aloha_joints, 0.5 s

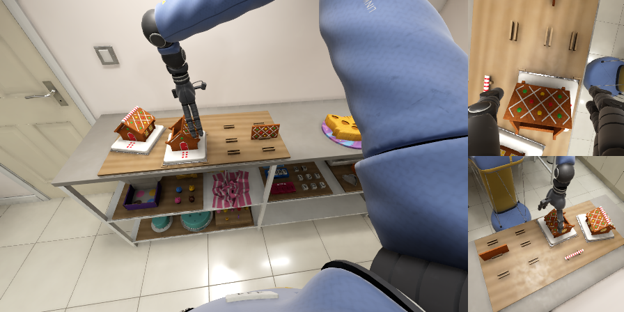R joints 120 12 -123 90 -71 27 -15, 818 -28 167, 0 -12 -99, -100 4 0, 152, tips 0 -92 177, 15 91 178, -15 90 178. Torso joints 656. Base. Camera 135 -24 613, 68 -18 -71, -26 -97 0
[2.090, 0.201, -2.141, 1.569, -1.246, 0.476, -0.255, 1.00, 0.000, -0.092, 0.177, 0.015, 0.091, 0.178, -0.015, 0.090, 0.178, 0.656, 0.000, 0.000, 0.000]

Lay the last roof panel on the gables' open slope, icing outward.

[2.166, 0.217, -2.250, 1.717, -1.241, 0.369, -0.519, 1.00, 0.000, -0.092, 0.177, 0.015, 0.091, 0.178, -0.015, 0.090, 0.178, 0.656, 0.000, 0.000, 0.000]
